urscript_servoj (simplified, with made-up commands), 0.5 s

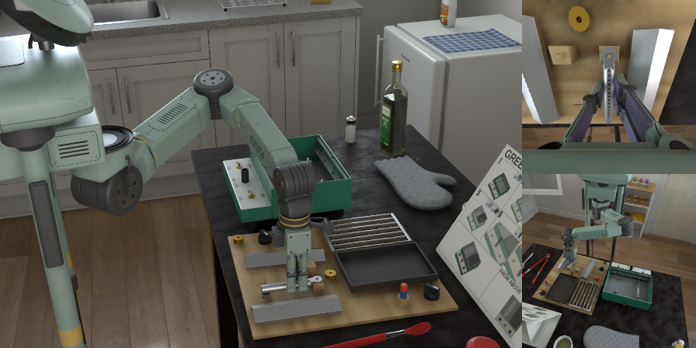R joints -40 105 95 127 81 77 -76, 581 -150 45, -1 0 -100, -15 -99 0, 17. Torso joints 619. Base. Camera 150 -1312 939, 27 85 -45, 95 -31 -4
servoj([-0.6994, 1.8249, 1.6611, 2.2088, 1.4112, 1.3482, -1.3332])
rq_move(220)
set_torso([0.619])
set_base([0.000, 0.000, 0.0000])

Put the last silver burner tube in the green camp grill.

servoj([-0.8003, 1.8814, 1.5215, 2.1851, 1.2824, 1.4318, -1.2258])
rq_move(255)
set_base([0.000, 0.000, 0.0001])
